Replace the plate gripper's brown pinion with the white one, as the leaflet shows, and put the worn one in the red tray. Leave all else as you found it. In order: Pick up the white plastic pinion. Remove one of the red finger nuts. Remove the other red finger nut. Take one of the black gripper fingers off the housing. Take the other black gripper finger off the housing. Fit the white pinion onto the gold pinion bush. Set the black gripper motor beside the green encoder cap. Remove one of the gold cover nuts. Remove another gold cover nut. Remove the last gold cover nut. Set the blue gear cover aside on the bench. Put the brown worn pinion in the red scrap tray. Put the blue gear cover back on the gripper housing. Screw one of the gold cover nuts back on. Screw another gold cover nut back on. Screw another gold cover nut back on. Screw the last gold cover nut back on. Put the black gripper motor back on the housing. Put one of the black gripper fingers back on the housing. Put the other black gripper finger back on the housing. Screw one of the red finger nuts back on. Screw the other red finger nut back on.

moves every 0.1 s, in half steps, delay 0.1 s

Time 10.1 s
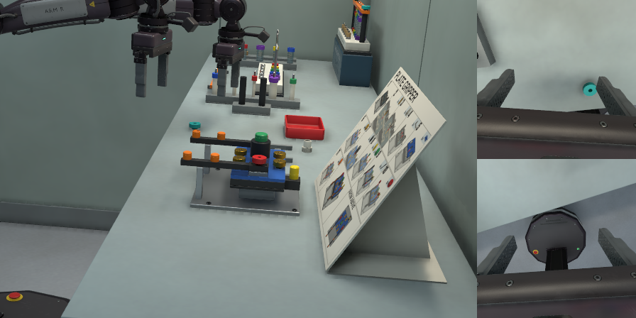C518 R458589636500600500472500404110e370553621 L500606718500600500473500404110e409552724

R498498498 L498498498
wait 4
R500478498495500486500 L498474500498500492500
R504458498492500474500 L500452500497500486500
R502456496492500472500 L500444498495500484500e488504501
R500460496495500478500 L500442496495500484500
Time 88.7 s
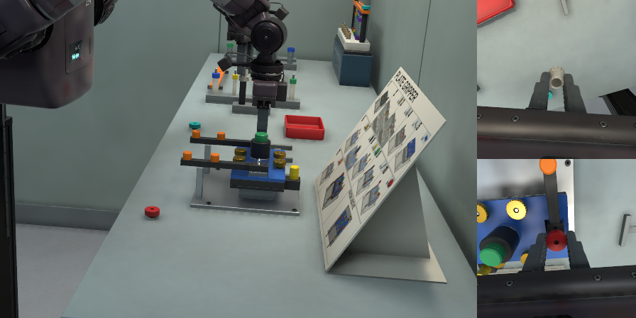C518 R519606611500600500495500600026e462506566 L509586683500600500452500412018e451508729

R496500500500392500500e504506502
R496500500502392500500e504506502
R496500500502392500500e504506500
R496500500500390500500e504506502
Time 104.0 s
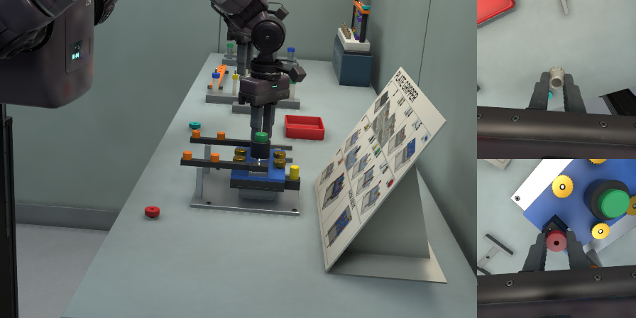C518 R519605611500600500433500425025e460503568 L509586683500600500452500412018e451508729

R496498498500500500515
R496498500500500500508
hold
hold
hold
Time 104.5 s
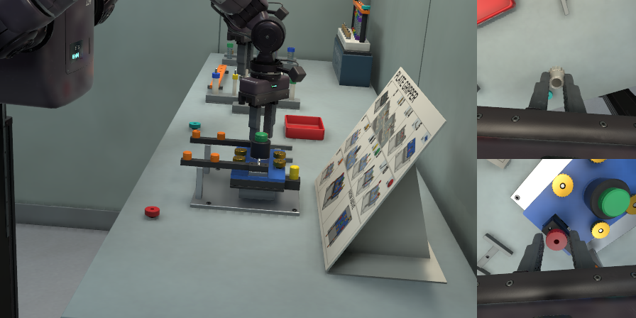C518 R519605612500600500433500425036e460503568 L509586683500600500452500412018e451508729

hold
R498500496500526500500
R498500498500570500500
R498498498502598500500
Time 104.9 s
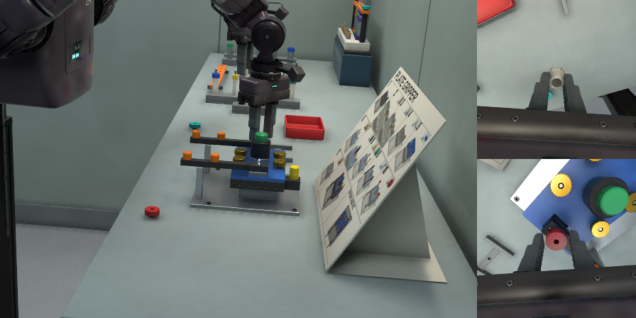C518 R519605612500600500427500431033e460503568 L509586683500600500452500412018e452508729

R498498498500608500500
R498498498500608500500
R496500500500608498500
R496500498500608500500
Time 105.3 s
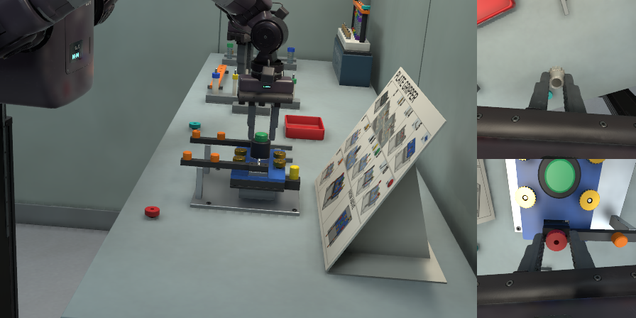C518 R519605612500600500400500503033e464509564 L509586683500600500452500412018e452508729

R496498498500610500500
R498498498500608500500
R498498498500608500500
R496500500500608500500e506514502
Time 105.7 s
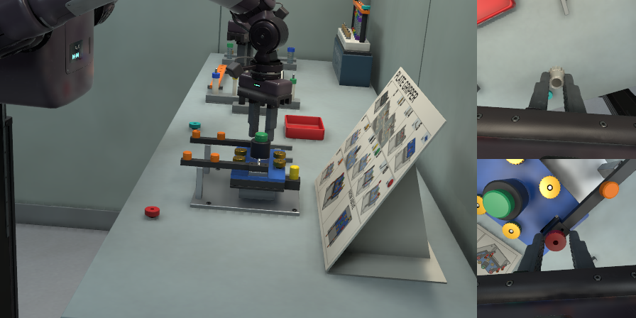C518 R519605611500600500435500576033e467515560 L509586683500600500452500412018e452508729

R496500500500608500500e499500508
R496498500500608500500e501500508
R496498498500610500500e504506504
R498498498500610500500e502504506
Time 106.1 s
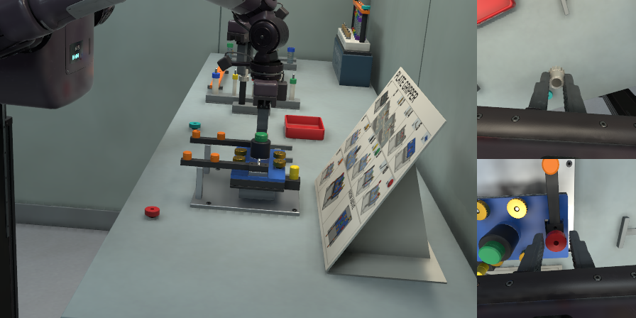C518 R519605612500600500513500599033e467517559 L509586683500600500452500412018e451508729

R498498498500608500500e499498508
R498498498500608500500e502502506
R496500498500608500500e504506504
R496500498500610500500e502502506
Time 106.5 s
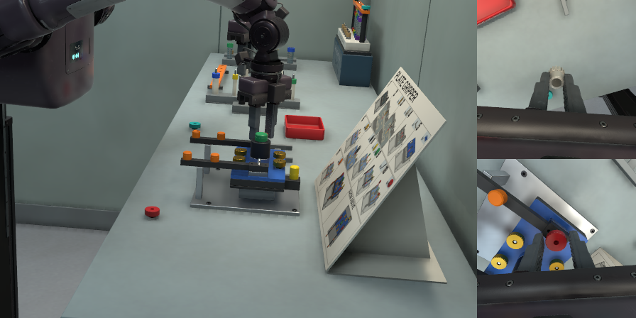C518 R519605612500600500582500557033e467517559 L509586683500600500452500412018e451508729

R496498498500610500500e502504504
R496498498500608500500e502506504
R498498498500608500500e500500506
R498498500500610500500e499498508
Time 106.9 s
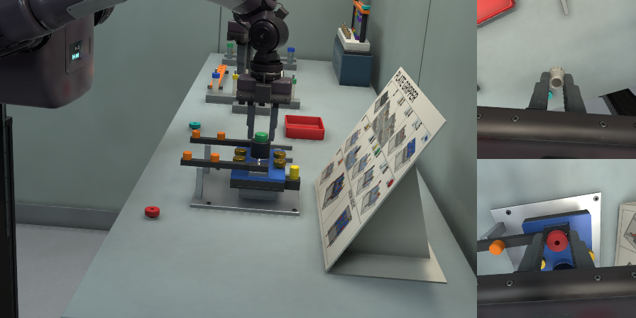C518 R519605611500600500597500477033e467517559 L509586683500600500452500412018e451508729

R496498500500608500500e502504504
R496500498500608500500e502504502
R498500498500610500500e504510500
R498498498500584500500
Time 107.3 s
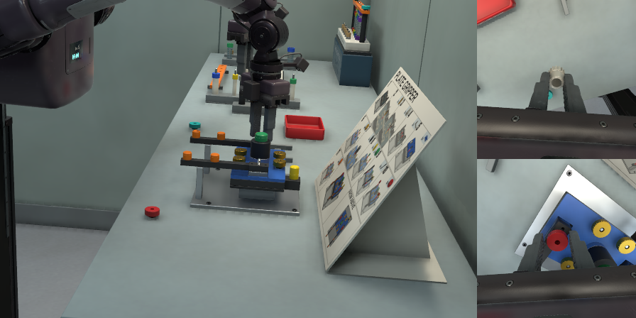C518 R519605612500600500549500413033e467517560 L509586683500600500452500412018e451508729

R498498498500540500500
hold
hold
hold
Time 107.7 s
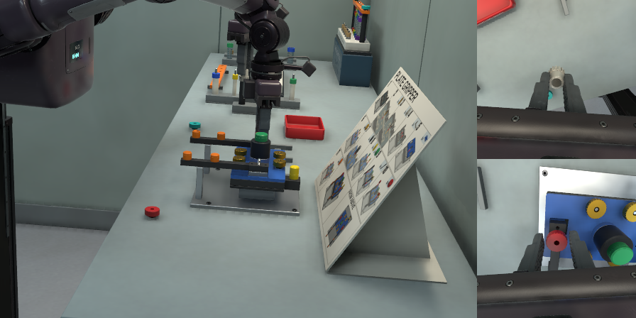C518 R519605612500600500512500401033e468518559 L509586683500600500452500412018e452508729

hold
R496500498
hold
R496498498
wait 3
R496500498502500500467
hold
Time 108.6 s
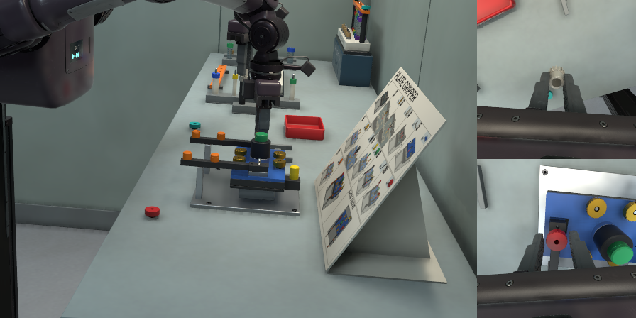C518 R519605611500600500512500401033e468518559 L509586683500600500452500412018e452508729

hold
hold
hold
hold
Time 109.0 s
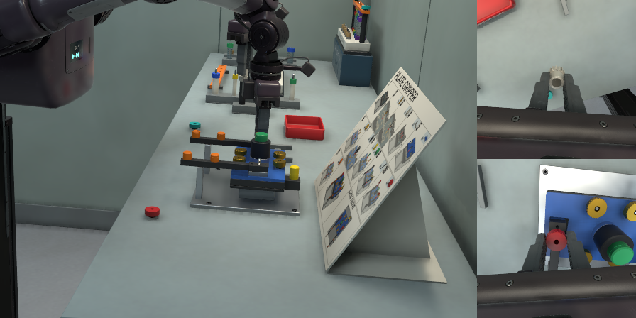C518 R519606611500600500512500401026e468519558 L509586683500600500452500412018e452508729

hold
hold
R498498500500476498500
R498498500500430498500e493482514
R498498500500400500500
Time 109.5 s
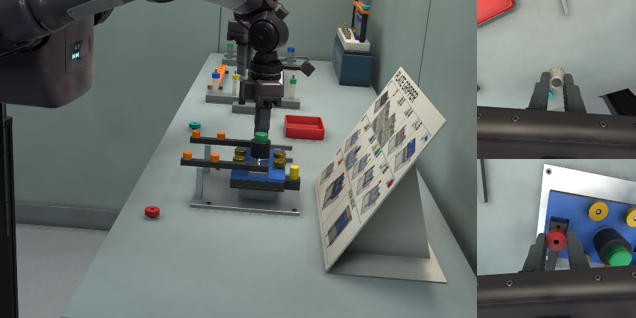C518 R519606611500600500527500404025e468518558 L509586683500600500452500412018e452508729

R498498500500392500500
R498498500500392498500e489474517
R498498500500392498500
R496498500500390500500
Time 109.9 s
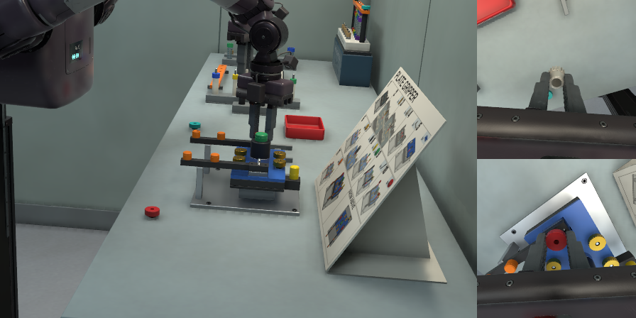C518 R519606611500600500589500454025e465512561 L509586683500600500452500412018e451508729

R496498500500390500500e486476521
R496498500502392500500
R496498500500392500500e493488514
R496498500500390500500e499500508
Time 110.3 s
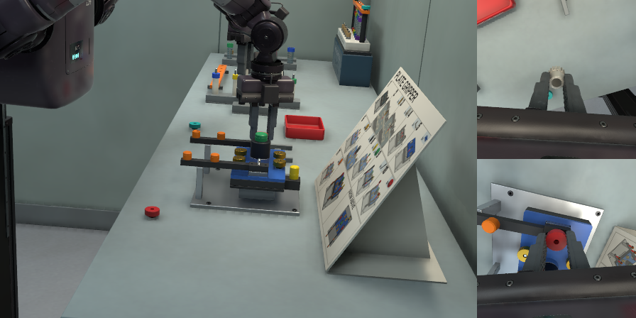C518 R519605611500600500594500535025e462506565 L509586683500600500452500412018e451508729

R496498500500390500500e502504504
R494498500502392500500e504506500
R494498500502392500500e502502502
R494498500500392500500e504504504
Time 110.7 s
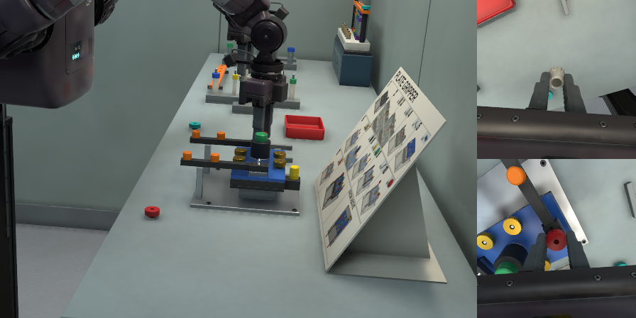C518 R519605611500600500537500593025e461506566 L509586683500600500452500412018e451508729

R496498500500392500500e504506504
R496500498500392500500e504506504
R496500498500392500500e502504502
R496500498502390500500e504504500
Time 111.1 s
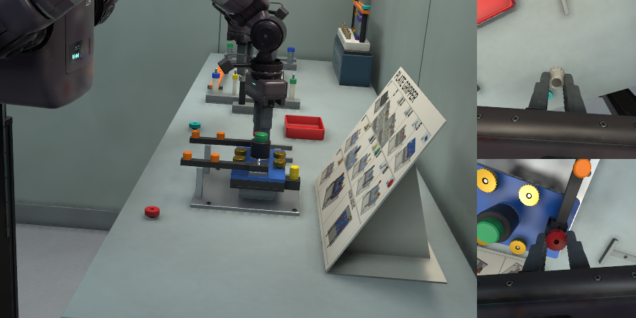C518 R519605612501600499456501590025e461505566 L509586683500600500452500412018e451508729

R496500498502390502500e504506498
R496498498502392502500e502506502
R496496498500392500500e502504502
R496496498500392500500e502502504
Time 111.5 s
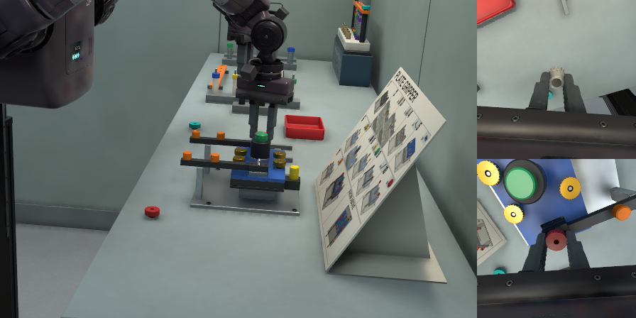C518 R519605612500600500404500527025e461505566 L509586683500600500452500412018e451508729

R496494498500392500500e502502504
R496494498500390500500e502502504
R496494498500390500500
R498494498500416500500
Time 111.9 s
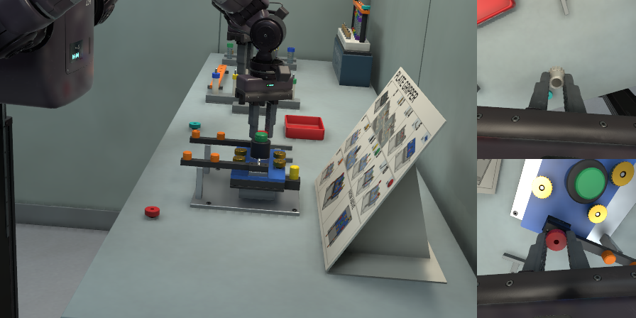C518 R519605612500600500415500447025e461505566 L509586683500600500452500412018e451508729

R498494498500460500500
R498494498
R498496498
hold
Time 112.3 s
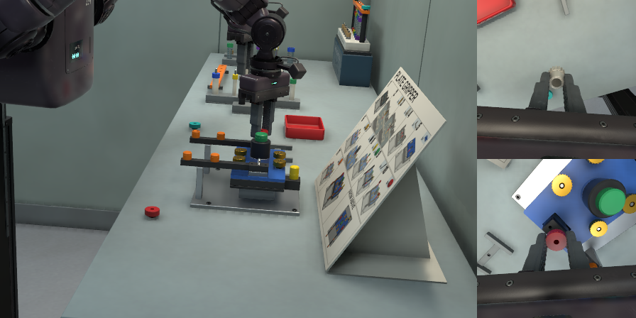C518 R519604611500600500433500425025e459502568 L509586683500600500452500412018e452508729

hold
R496486498500510500500
R496472496500520500500
R489464485500528500500
R478464468500532500500
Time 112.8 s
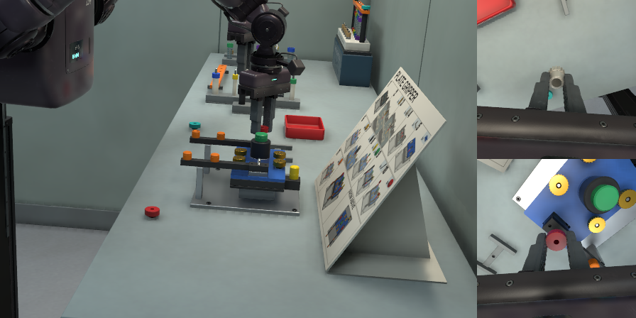C518 R519601611500600500428500431025e459501567 L509586683500600500452500412018e452508729

R464472445500532500500
R453482428500532500500
R448490418500532500500
R446496416500534502500
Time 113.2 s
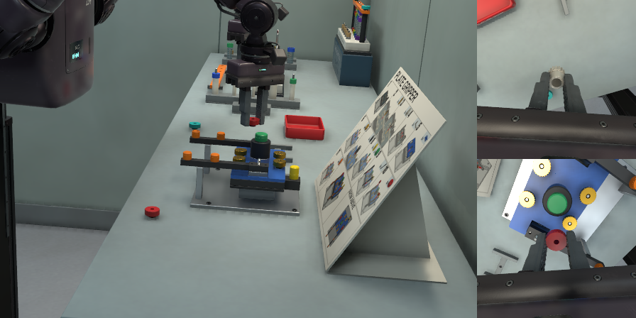C518 R512595600501600500413501450025e454496555 L509586683500600500452500412018e452508729

R444502418500534502500e475514408
R444506416500532500500e473524406
R446512414500532500500e469532407
R446518416500532500500e466536415
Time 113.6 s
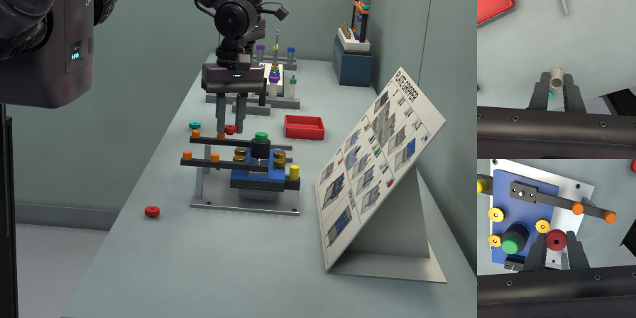C518 R501595582500600501403501474025e446498534 L509586683500600500452500412018e452508729

R446528420500532502500e468546417
R450536422500532502500e467548427
R455550428498532500500
R459562437498534500500
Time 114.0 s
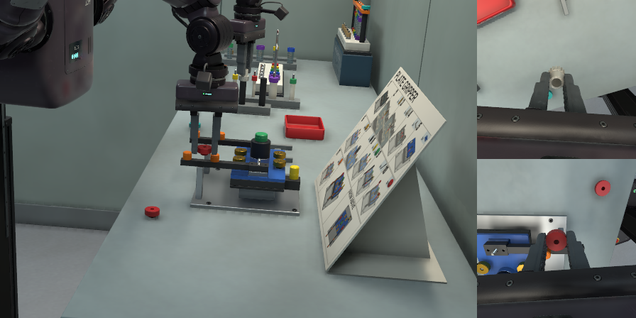C518 R490601564500600501400500499025e438507514 L509586683500600500452500412018e451508729

R468572451500534500500e487560457
R476578466500532500500e500564468
R485572481500532500500e508558479
R494558494500530500500e515550489
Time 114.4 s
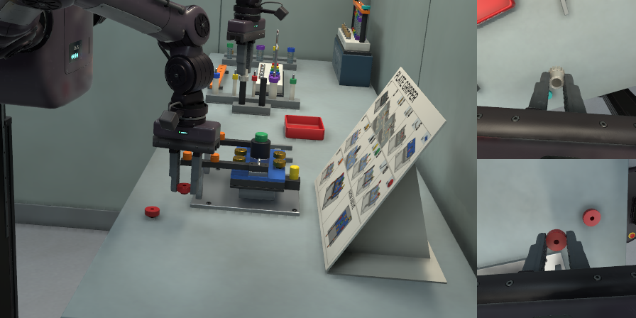C518 R483617553500600500403500524025e434519504 L509586682500600500452500412018e452508729

R498540498500518500500e514530497
R498524500
R496510500500502498500
hold
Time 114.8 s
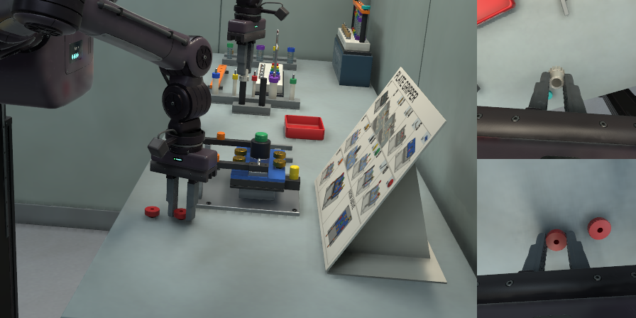C518 R482627551500600500408500538025e436526503 L509586682500600500452500412018e452508729

R498500500
hold
hold
hold
R500498502
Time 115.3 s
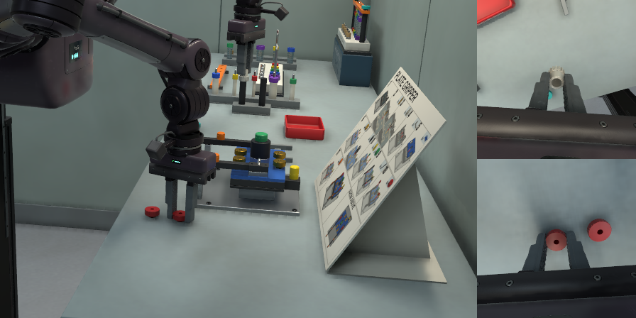C518 R482628551500600501408500539025e436527503 L509586683500600500452500412018e452508729

R502498504
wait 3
R498498500500500500515
R498498500500500500511
hold
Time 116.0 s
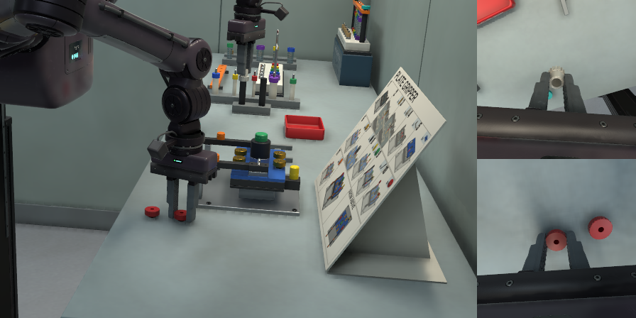C518 R482628552500600501408500539025e436526503 L509586682500600500452500412018e452508729

hold
hold
hold
R498486500500508500500
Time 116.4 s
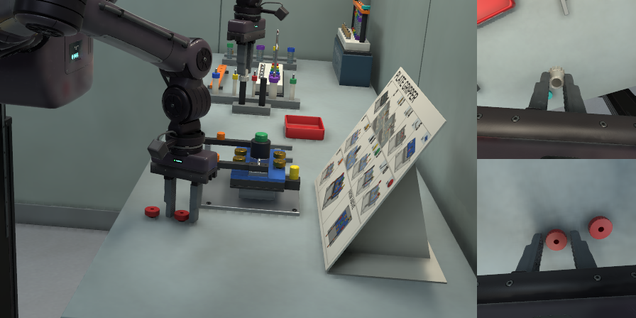C518 R483628552500600501408500539036e436526503 L509586683500600500452500412018e452508729

R498460500500524500500
R500436502500540500500
R504418506500554500500
R513412517500560500500e501462516
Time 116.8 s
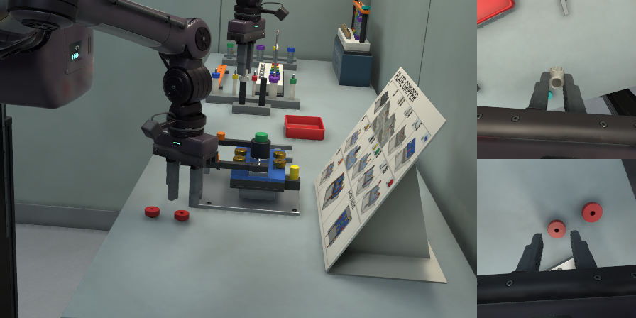C518 R483617552500600501419500559036e434524502 L509586682500600500452500412018e452508729

R526416532500560502500e519442538
R541430547500560502500e538444553
R552450560500560500500e551450566
R559472569500560500500e561468571
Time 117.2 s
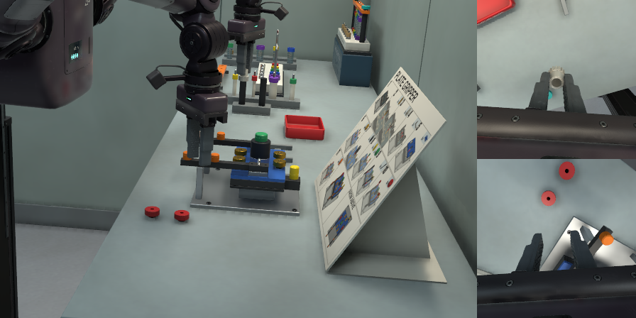C518 R490601561500600501454500589036e437514509 L509586683500600500452500412018e452508729

R563492571500560500500e569490571
R550516556500556500500
R528540532500546500500
R509550513500532498500
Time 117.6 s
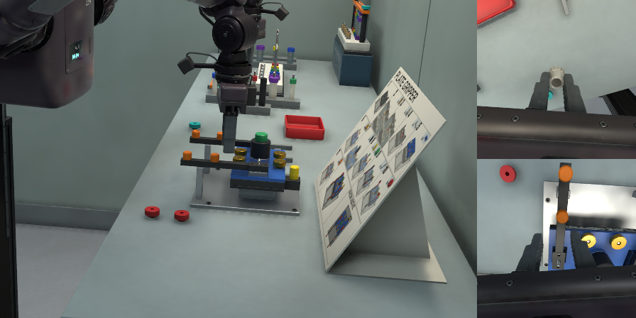C518 R502601574500600500496500600036e450510523 L509586683500600500452500412018e452508729

R500542502
R496526498
R496512498
R498502498500500500500
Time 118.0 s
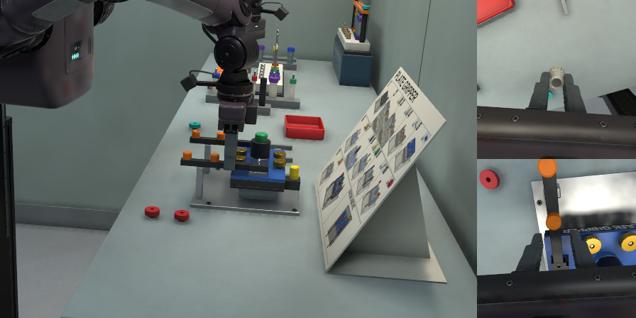C518 R503609575500600500506500600036e454515524 L509586683500600500452500412018e451508729

hold
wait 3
R496500498
hold
R496498498
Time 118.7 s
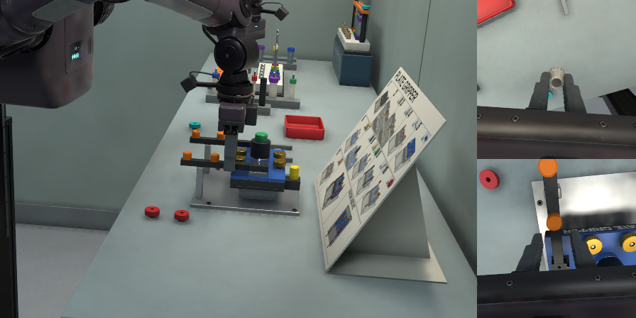C518 R503609575500600500506500600036e454516524 L509586683500600500452500412018e451508729

hold
hold
R498500500502500500464
hold
hold
